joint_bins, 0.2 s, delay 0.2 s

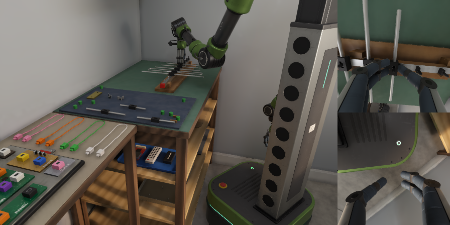R joints 0 -22 57 0 -69 0, 102 -221 415, 12 0 -99, 99 0 12, 30, tips 0 -24 146, 12 23 147, -12 23 147. L joints -10 24 91 26 -86 141, 621 72 866, -2 1 -100, 58 -81 -2, 16, tips 0 16 145, 12 -16 147, -12 -16 147. Torso joints 566. Base. Camera -591 1076 1260, 73 -54 -42, -60 -80 0

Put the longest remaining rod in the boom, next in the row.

128 128 128 128 128 128 61 128 128 128 128 128 128 128 128 128 128 128 128 128 128 128 48 128 128 128 128 128 128 128 128 128 128 128 128 128
